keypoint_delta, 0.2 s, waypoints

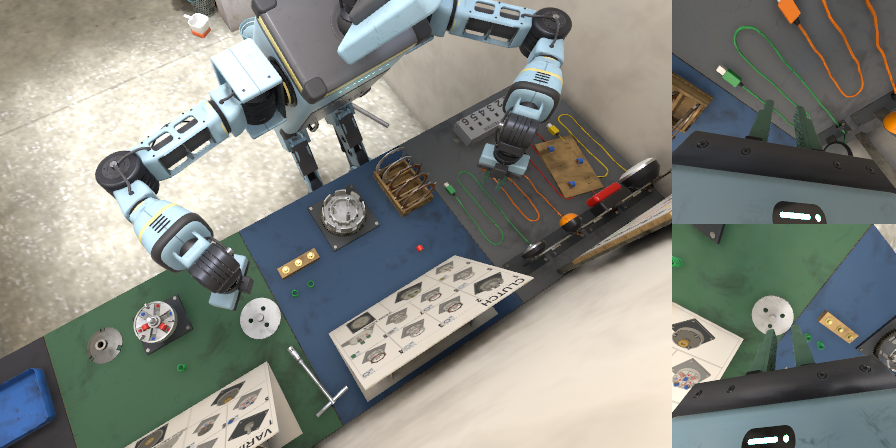R -233 888 187, 0 100 0, 20 0 98, 21. L 425 948 500, 4 99 -13, 90 -10 -42, 30. Base. Camera 1053, -1 93 37, 100 1 0

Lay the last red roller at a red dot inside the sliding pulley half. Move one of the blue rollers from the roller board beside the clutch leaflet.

R551500516503500495497500505 L540499536506500501501500488
